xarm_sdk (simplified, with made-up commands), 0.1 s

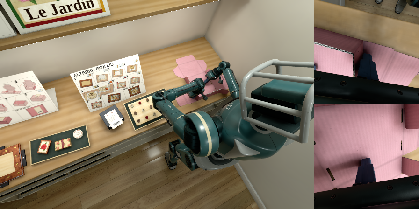R 484 -156 16, -7 43 -90, -17 88 44, 0. L 383 -25 23, 2 -13 -99, -17 98 -14, 0. Base. Camera -33 469 1063, 36 -18 -91, -25 -96 9
right.set_servo_cartesian([484.2, -156.1, 16.4, 154.1, 0.7, -169.7])
right.set_gripper_position(0)
left.set_servo_cartesian([383.3, -25.0, 22.9, -172.2, -0.1, -170.2])
left.set_gripper_position(0)
base.move(0.0, 0.0, 0.0)

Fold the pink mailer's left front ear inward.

right.set_servo_cartesian([481.0, -156.4, 9.4, 154.3, 0.0, -169.7])
right.set_gripper_position(3)
left.set_servo_cartesian([392.5, -55.7, 21.4, -169.8, 0.1, -170.2])
base.move(-0.1, 0.0, 0.0)
